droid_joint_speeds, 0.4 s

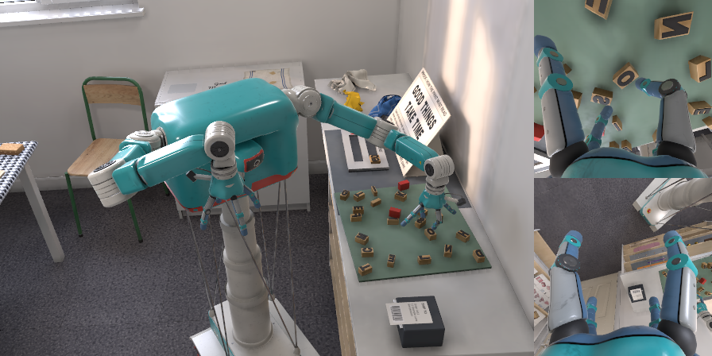R joints 99 53 -60 90 -72 110 154, 447 -184 440, -1 0 -100, 0 100 0, 126, tips 0 -73 123, 72 0 123, 0 72 123, -72 0 123. L joints 17 56 -8 86 -120 98 -4, 413 516 70, -2 -5 -100, 98 -17 -1, 49, tips 0 31 123, 95 0 110, 0 -31 124, -96 0 108. Torso joints 546. Base. Camera 1437 -546 1288, -74 35 -58, 47 88 -8

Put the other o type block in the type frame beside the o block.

[0.00, 0.00, 0.00, 0.00, 0.00, 0.00, 0.00, 0.00, 0.000, 0.000, 0.000, 0.000, 0.000, 0.000, 0.000, 0.000, 0.000, 0.000, 0.000, 0.000, 0.13, -0.05, -0.11, -0.17, -0.05, -0.05, -0.13, 0.61, 0.000, 0.000, 0.000, 0.000, 0.000, 0.000, 0.000, 0.000, 0.000, 0.000, 0.000, 0.000, 0.000, 0.000, 0.000, 0.000]
